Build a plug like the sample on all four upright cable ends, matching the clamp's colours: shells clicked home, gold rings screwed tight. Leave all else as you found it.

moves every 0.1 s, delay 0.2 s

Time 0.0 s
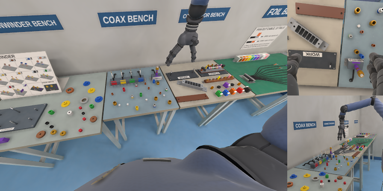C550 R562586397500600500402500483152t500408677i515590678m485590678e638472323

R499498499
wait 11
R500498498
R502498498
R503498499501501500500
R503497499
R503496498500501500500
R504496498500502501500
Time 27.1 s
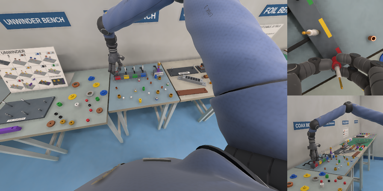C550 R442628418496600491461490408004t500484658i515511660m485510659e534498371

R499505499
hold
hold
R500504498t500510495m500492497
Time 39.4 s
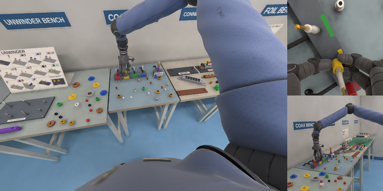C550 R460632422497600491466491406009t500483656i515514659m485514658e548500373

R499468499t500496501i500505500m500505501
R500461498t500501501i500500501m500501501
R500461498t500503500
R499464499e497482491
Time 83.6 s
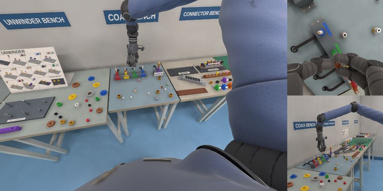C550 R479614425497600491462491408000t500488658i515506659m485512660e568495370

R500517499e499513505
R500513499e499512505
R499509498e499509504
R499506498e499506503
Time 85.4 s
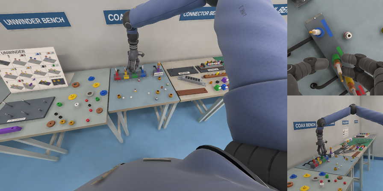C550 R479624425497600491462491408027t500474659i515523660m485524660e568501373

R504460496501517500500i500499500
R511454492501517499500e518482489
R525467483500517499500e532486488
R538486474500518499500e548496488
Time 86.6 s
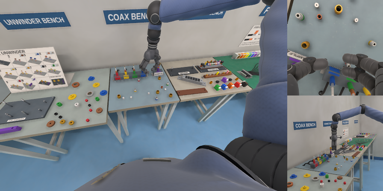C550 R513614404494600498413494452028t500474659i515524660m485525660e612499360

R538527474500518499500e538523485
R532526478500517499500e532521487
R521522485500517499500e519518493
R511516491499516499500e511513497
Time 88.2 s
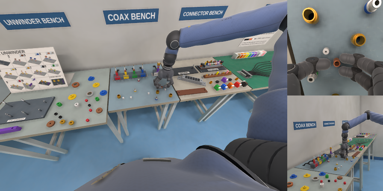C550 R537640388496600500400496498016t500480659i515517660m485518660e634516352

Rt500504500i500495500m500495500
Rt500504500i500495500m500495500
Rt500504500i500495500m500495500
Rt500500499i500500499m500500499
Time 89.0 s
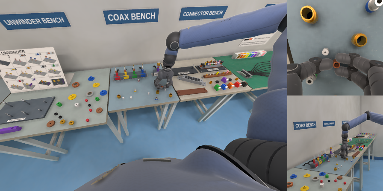C550 R537641388496600500400496498003t500485659i515510660m485510660e635517353

R497478501500499500500t500504498m500496499e500488496
R488470509500492500500
R478466518500485500500
R470467525500482501500
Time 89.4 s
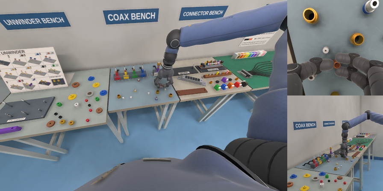C550 R536637388496600500400496497000t500487658i515509660m485509659e635515352

R467471527500482501500
R466474529500481501500e464483515
R465476530500481501500e462483515
R464476530500481501500e461485514
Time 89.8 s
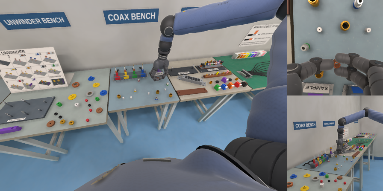C550 R525624398495600498404494474000t500487658i515509660m485509660e624507356

R464477530500482501500e459487514
R464478530500482501500e458488513
R464479531501481501500e456488512
R467482528500481501500
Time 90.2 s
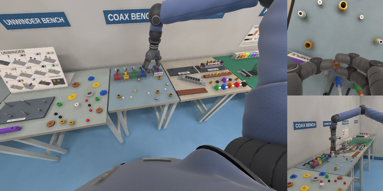C550 R511615411494600496414493449000t500487658i515509660m485509660e607499362

R471484524500482501500
R478488517500482501500
R486492511500483501500
R493495505500489501500
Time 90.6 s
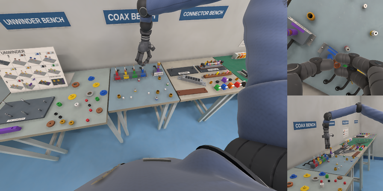C550 R498608423494600493431491428000t500487658i515509660m485509660e590494366

R498497501501496500500
hold
R499499498t500503499m500498499
hold
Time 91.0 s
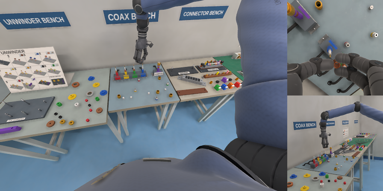C550 R494606426495600492444490418000t500487658i515509660m485509660e584493367

R499499499
R501499500
R504501503
R506503504
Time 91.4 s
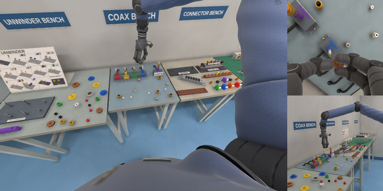C550 R494606426495600492444491418000t500486658i515509660m485509660e584493367

R505504504
R503504502
R501504500
R500505499
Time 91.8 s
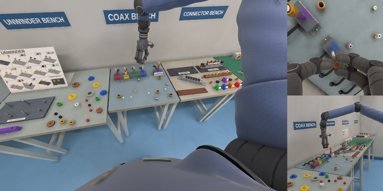C550 R496607428495600492444491418000t500486658i515509660m485509660e584494367

R499506499e497504503
R499508499e497504503
R499510499
R499513499
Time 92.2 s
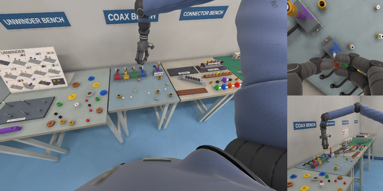C550 R497610428495600492444491418000t500486658i515509660m485509660e584495368

R499516499
R500518498
R500519499
R499516499
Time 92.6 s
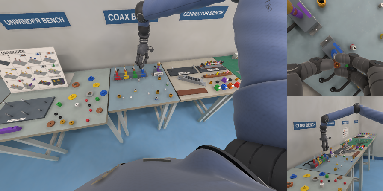C550 R497616428495600492444491418000t500486658i515509660m485509660e584498369

R499511499
R499507499m500497499
R498504499t500504498
R498503499m500497498
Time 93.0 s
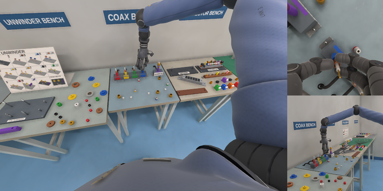C550 R497623428495600492444491418000t500486658i515509660m485509660e584502371

hold
Ri500497499
hold
hold
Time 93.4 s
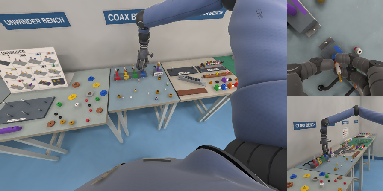C550 R497625429495600493444491418000t500487657i515509659m485508659e584503371

R498500499t500502499i500499499m500500499
Rt500495501i500506501m500507501
R498499499t500488502i500515501m500515501
Rt500486501i500515501m500515501
R499498498t500488501i500515501m500513501
R500496498i500507500
R500487498t500498500m500503500
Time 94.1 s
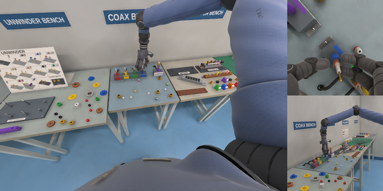C550 R497625428495600492444491418024t500475659i515522660m485522660e584503371

R499477499500501500500e498489496
R498463498500507500500e500483493
R497455494500513499500e503482491
R494456485501516499500e507484491
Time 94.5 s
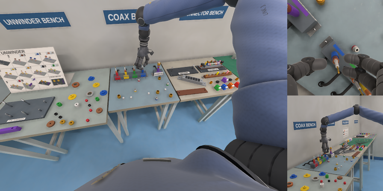C550 R497619428494600493443491418033t500471658i515527660m485526660e585500370

R490469476501516499500e507490494
R487496472500517499500e507504500
R486525471499517500500i500499500e505520508
R488543475499517500500e504530512
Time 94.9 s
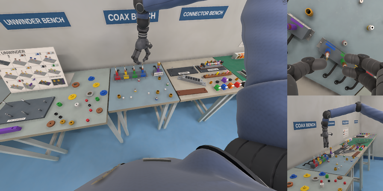C550 R494604422494600496426492433033t500472658i515527660m485526660e588493366

R491545480500517500500e502531512
R494542485501517499500
R495536489501515500500
R497526494500509500500
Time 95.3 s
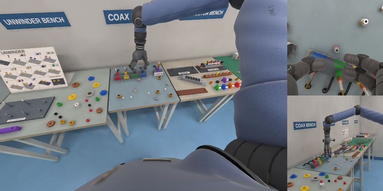C550 R490621412494600497411493454032t500472658i515526660m485526660e589502369

R499518497
R499509498
hold
hold
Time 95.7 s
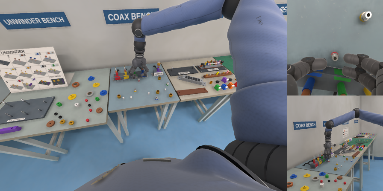C550 R489632411494600497407493464032t500472658i515526660m485526660e589510372

hold
R500504499t500504500i500496500m500496500
R500510499t500505500i500495500m500495500
R500513499e499508503
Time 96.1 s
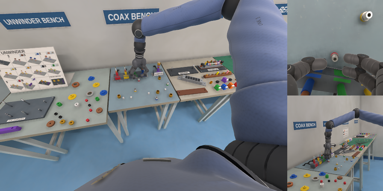C550 R489632411494600497407493464032t500472658i515526660m485526660e589511373

R499512499t500503500i500495500m500495500e499508503
R499508499t500503500i500495500m500495500e500506502
R499506499i500495500m500495500
Rt500503500i500495500m500495500
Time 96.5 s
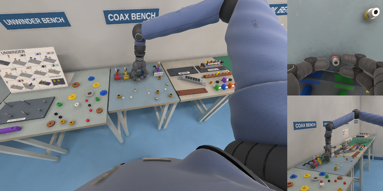C550 R489638410494600497407493464021t500477659i515520660m485520660e589513373

Rt500504500i500495500m500495500
Rt500504500i500495500m500495500
Rt500504500i500495500m500495500
Rt500504500i500495500m500495500
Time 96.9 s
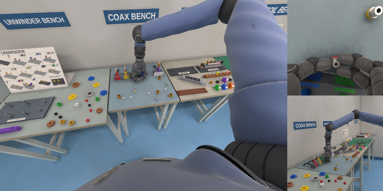C550 R489639411494600497407493464011t500481659i515514660m485514660e589514374

Rt500504500i500495500m500495500
Rt500500499i500500499m500500499
Rt500502498i500499499m500500499
R499498499t500504497i500498498m500499498
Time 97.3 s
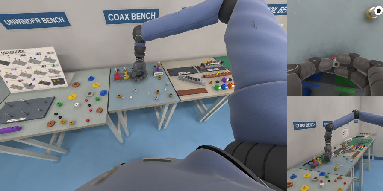C550 R489639411494600497407493464003t500484659i515510660m485509660e589514374

R499489499m500498499
R498478499t500504499i500496499m500496499
R491467500t500504499
R482461500e487481497
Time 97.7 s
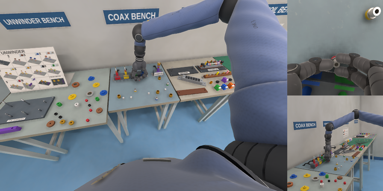C550 R489636411494600497407493464002t500485658i515510659m485510659e589514373

R472460502t500504498i500496498m500497499e476480499
R465463503e469481500
R460469503500494500500t500504498m500496499e464484501
R458471504500487500500e460485501
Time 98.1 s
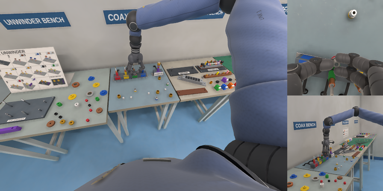C550 R480621412493600498407493464000t500486658i515509660m485508660e584506372

R457474503500483500500e457487500
R455476504500483501500e454487499
R454479504500483501500
R454481504500483501500
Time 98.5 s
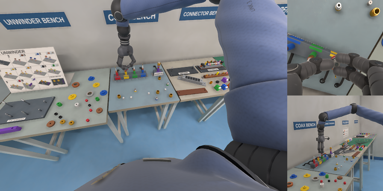C550 R463610413494600496415493448000t500486658i515509660m485506660e568498372

R457485503500483500500
R463489503500484500500
R472495502500484501500
R483500501500485501500e477499497
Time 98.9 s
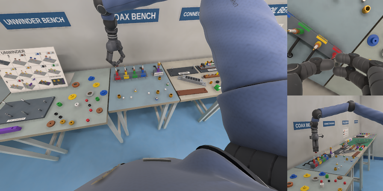C550 R445603415495600494430492429000t500486658i515509660m485506659e548494371

R493501500500490501500
R497499499
hold
hold
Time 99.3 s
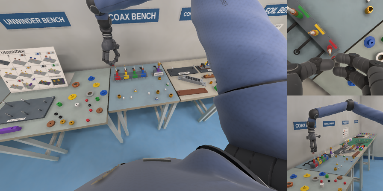C550 R439603416495600492444491418000t500486658i515509660m485506659e538492369

R503500501
R506502504
R507504505
R505504504
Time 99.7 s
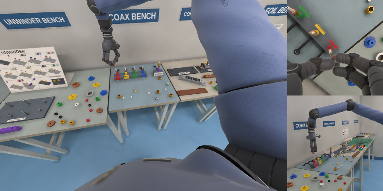C550 R440604417495600492444491418000t500486658i515509660m485506659e539492369

R502504501
R500505499
R499506498
R499507499
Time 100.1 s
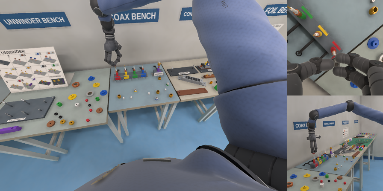C550 R442606418495600492444490418000t500486658i515509660m485506659e540494370

R499509499
R499512499
R499515498
R500516499
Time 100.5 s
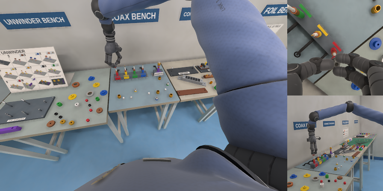C550 R442610419495600492444491418000t500486658i515509660m485506659e540496371

R500513499501500500500
R499508499
R499505499
R499504499
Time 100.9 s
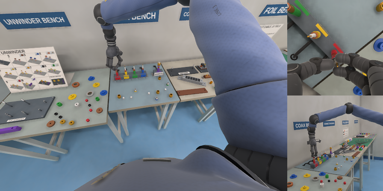C550 R442616418495600493444491418000t500486658i515509660m485506659e540500372

R499505499
R499508499e495505501
R498511499
R498514498
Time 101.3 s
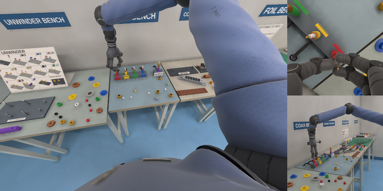C550 R442618419495600493444491418000t500487657i515509659m485505659e540501373

R498517499
R499519499
R498518499
hold
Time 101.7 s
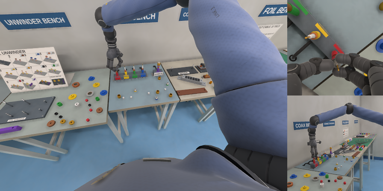C550 R442618420494600493444491418000t500487655i515509657m485505657e539501374

hold
R498511499
R498505499
R498500498
R498496498
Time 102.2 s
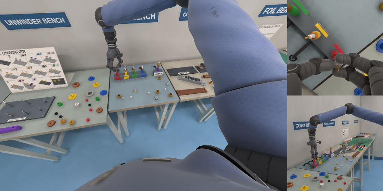C550 R442618420494600493444491418000t500487655i515510657m485505657e539501374

R498495498
R498495499
hold
hold
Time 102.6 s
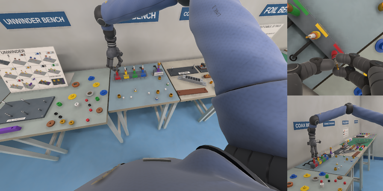C550 R442617419495600493444491418000t500487658i515510660m485505659e540500373

hold
R499498499
hold
R499498499
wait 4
Rt500504498i500494498
Ri500495498
Rt500499499i500501499m500505500
R498497499t500490502i500511500m500515501
Rt500486502i500514500m500514500
Rt500487502i500516500m500518501
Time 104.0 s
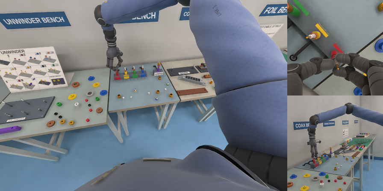C550 R442617418495600493444491418000t500487658i515510660m485506659e540500373

Rt500493500i500509500m500511500
R500496498
R501487497t500499499m500502500
R504478494
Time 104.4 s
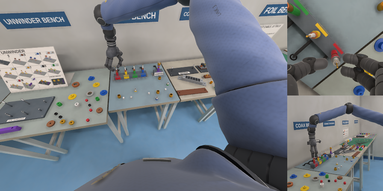C550 R442616419495600493444491418030t500473660i515526660m485525660e540500373

R514474485
R525477475
R533488468500498500500
R536501465500495499500e539493497
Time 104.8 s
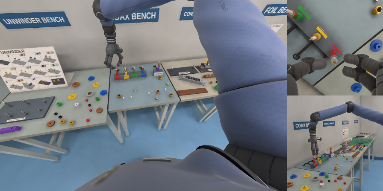C550 R445609416495600493444491418033t500471659i515527660m485527660e545495371

R536512464499494499500e537498498
R535517465499494499500
R534521466500495499500
R533524467500494499500
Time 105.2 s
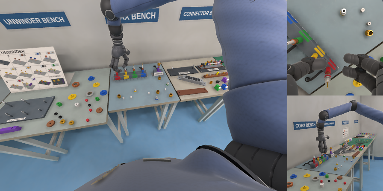C550 R458608402495600494448492415033t500471659i515527660m485527660e561491370

R532526468500494499500
R530528470500495500500e527513501
R526528474500495500500
R520526478500495500500
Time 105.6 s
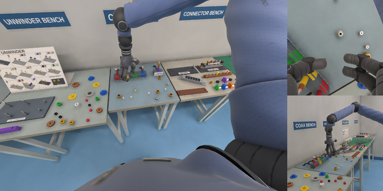C550 R472618389497600494456493411033t500471659i515527660m485527660e575495370

R513521486499497499500
R507514492
R502506497
R500501498
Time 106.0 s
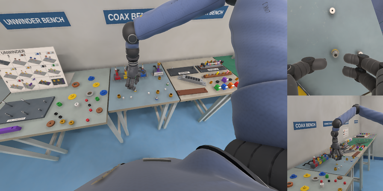C550 R481630380497600494461493408033t500471659i515527660m485527660e583500370

hold
hold
R498504499t500506500i500495500m500495500
R498510500
R499513500t500505500i500495500
